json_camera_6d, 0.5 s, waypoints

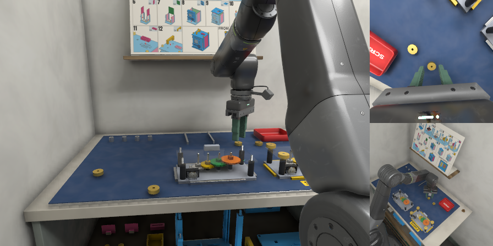R 179 42 758, 0 97 25, -64 19 -75, 37. Base. Camera 1074, 0 -97 -25
{"arm": {"position": [0.179, 0.042, 0.758], "rotation": [0.769, 0.157, -0.620, -0.639, 0.189, -0.745], "gripper": 0.037}, "base": [0.000, 0.000, 0.000]}

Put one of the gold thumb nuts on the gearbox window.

{"arm": {"position": [0.179, 0.059, 0.761], "rotation": [0.768, 0.158, -0.620, -0.640, 0.189, -0.745], "gripper": 0.037}, "base": [0.000, 0.000, 0.000]}
